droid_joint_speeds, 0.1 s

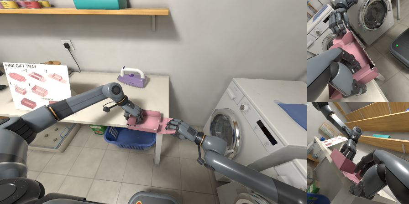R joints 9 66 -55 125 34 13 9, 447 -49 21, 36 65 -67, 32 58 75, 31, tips 17 23 123, 26 70 124, 6 70 124, -15 71 121. L joints 42 65 -49 93 -78 69 113, 489 171 20, 1 13 -99, 5 99 13, 33, tips 17 -21 124, 26 -70 124, 6 -70 124, -15 -70 121. Torso joints 579. Base. Camera 130 9 538, 71 8 -70, 11 -99 0

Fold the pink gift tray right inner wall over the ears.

[0.16, 0.13, 0.04, 0.18, 0.04, -0.11, 0.17, 0.68, 0.000, 0.000, 0.000, 0.000, 0.000, 0.000, 0.000, 0.000, 0.000, 0.000, 0.000, 0.000, 0.00, -0.01, 0.00, -0.01, 0.00, 0.00, 0.00, 0.85, 0.000, -0.025, -0.010, 0.000, 0.018, -0.009, 0.000, 0.010, -0.010, 0.000, -0.015, 0.001, 0.000, 0.000, 0.000, 0.00]
